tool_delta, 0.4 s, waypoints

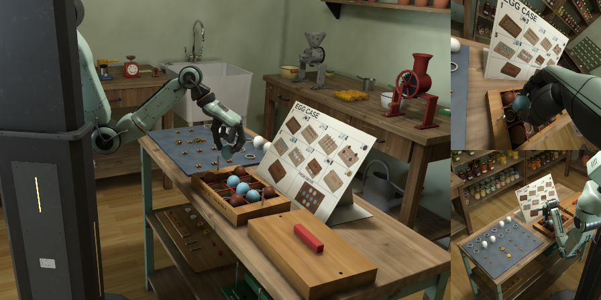R 25 527 1359, 0 100 1, 97 0 -25, 29, tips 19 33 148, 31 82 150, 7 80 149, -14 51 67. Base. Camera 674, 1 37 93, 100 -4 0

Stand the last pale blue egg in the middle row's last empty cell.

R485500545500499501485t501513497i499493498m500494498r500500500 B500500500
